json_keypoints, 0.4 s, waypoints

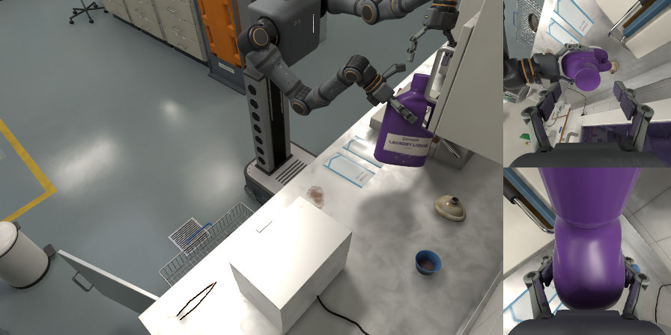R 662 -114 1119, 75 27 -61, 59 -70 42, 87. L 643 -34 1266, 14 -42 -90, 76 63 -18, 91. Camera 1003 -1028 1926, -53 40 -75, 70 71 -11
{"right": {"points": [572.3, -146.0, 1191.2, 630.9, -76.6, 1096.4, 693.5, -150.8, 1140.8]}, "left": {"points": [626.6, 15.8, 1373.8, 684.9, 0.8, 1256.2, 601.0, -68.7, 1275.6]}}

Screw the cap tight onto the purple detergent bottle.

{"right": {"points": [571.5, -144.0, 1191.9, 632.4, -77.5, 1098.6, 690.4, -145.9, 1139.9]}, "left": {"points": [625.8, 17.8, 1375.1, 681.5, 4.1, 1256.1, 604.7, -71.8, 1280.3]}}
